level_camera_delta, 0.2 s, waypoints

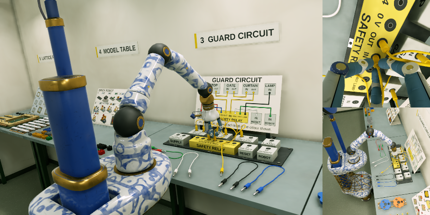R 219 497 1328, 12 99 11, 73 -17 67, 10, tips 0 -14 145, 11 7 144, -11 7 144. Base. Camera 1322, -3 24 97, 99 12 0

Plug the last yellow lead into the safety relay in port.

R500498500500500500523t500491502i512506503m489506503 B500500500
